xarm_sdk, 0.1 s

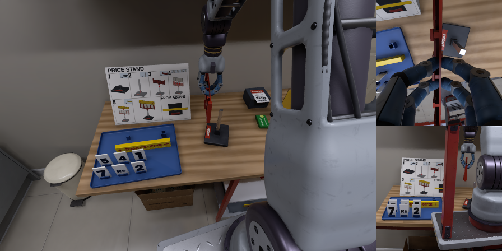R 744 -78 1090, 0 -1 -100, -29 -96 1, 0, tips 18 -5 146, 18 8 146, -18 7 146, -18 -6 146. Base. Head -17 47. Camera 213 167 1505, 65 -19 -73, -29 -96 0
arm.set_servo_cartesian([743.6, -77.9, 1090.0, 179.5, -0.1, -17.1])
arm.set_gripper_position(0)
arm.move_thumb(18.5, -4.8, 145.6)
arm.move_index(18.4, 8.3, 145.5)
arm.move_middle(-18.4, 7.3, 145.5)
arm.move_ring(-18.4, -5.9, 145.6)
base.move(0.0, 0.0, 0.0)
head.move(-16.6, 47.3)

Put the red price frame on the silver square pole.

arm.set_servo_cartesian([735.7, -111.0, 1096.0, 179.5, 0.4, -25.6])
arm.move_thumb(18.4, 20.5, 128.9)
arm.move_index(18.4, -28.7, 119.4)
arm.move_middle(-18.4, -29.4, 119.7)
arm.move_ring(-18.4, 30.1, 119.7)
base.move(0.0, -0.2, 0.0)
